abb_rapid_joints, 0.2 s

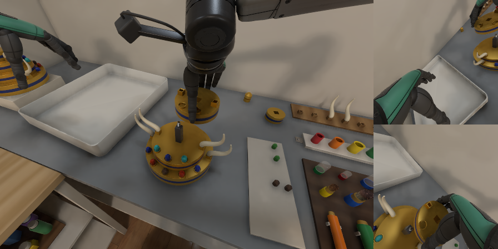R joints 142 32 -108 117 82 -81 95, 496 -43 183, 0 0 -100, 98 -18 0, 96, tips 15 -14 122, 21 106 124, 4 105 125, -13 101 122, -28 100 104. L joints 124 71 -89 96 106 -72 -12, 563 303 223, 0 0 -100, -79 61 0, 96, tips 15 12 123, 21 -106 124, 4 -106 125, -13 -107 122, -28 -104 102. Torso joints 147. Base. Head -3 31. Camera 200 -5 405, 70 -4 -72, -5 -100 1
T_ROB_R: MoveAbsJ [141.6,31.8,-107.6,117.5,81.8,-80.8,95.3], vmax, fine, tool0;
T_ROB_R: g_MoveTo 96.0;
T_ROB_R: Set_thumb [14.9,-14.1,122.3];
T_ROB_R: Set_index [21.4,105.9,124.0];
T_ROB_R: Set_middle [4.0,105.3,125.5];
T_ROB_R: Set_ring [-12.6,101.2,121.6];
T_ROB_R: Set_little [-27.9,100.3,104.5];
T_ROB_L: MoveAbsJ [123.9,71.4,-89.5,96.0,105.8,-71.6,-11.7], vmax, fine, tool0;
T_ROB_L: g_MoveTo 96.0;
T_ROB_L: Set_thumb [15.1,12.0,123.1];
T_ROB_L: Set_index [21.1,-105.7,124.2];
T_ROB_L: Set_middle [4.0,-106.2,125.3];
T_ROB_L: Set_ring [-12.5,-106.9,121.5];
T_ROB_L: Set_little [-28.1,-104.4,102.2];
Set_torso [147.4];
Set_base [0.0,0.0,0.0];
Set_head [-3.0,31.0];

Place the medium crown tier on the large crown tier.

T_ROB_R: MoveAbsJ [141.5,27.8,-104.0,118.1,83.4,-80.8,95.0], vmax, fine, tool0;
T_ROB_R: g_MoveTo 89.9;
T_ROB_R: Set_thumb [12.9,19.9,127.3];
T_ROB_R: Set_index [20.3,88.1,128.6];
T_ROB_R: Set_middle [4.6,94.7,126.2];
T_ROB_R: Set_ring [-10.6,95.2,122.6];
T_ROB_R: Set_little [-27.7,100.6,104.9];
